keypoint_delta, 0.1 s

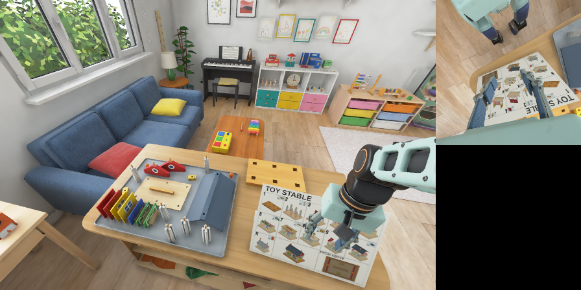R 292 501 209, 1 100 -1, -90 2 44, 64. Base. Camera 809, 0 63 77, 100 0 0

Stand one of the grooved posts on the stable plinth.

R449511517473501508523499495 B500500500
